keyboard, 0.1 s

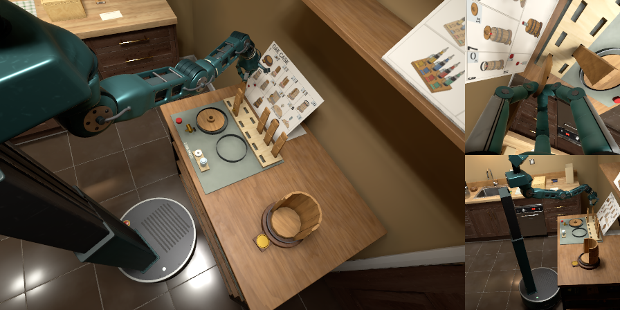R 145 734 849, -2 98 19, -90 6 -44, 5, tips 0 -16 153, 7 4 149, -6 4 150. Base. Camera 925, 10 86 49, 99 -12 0

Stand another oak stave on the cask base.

> a2 r8 s3 z9 middle 0 -1 0
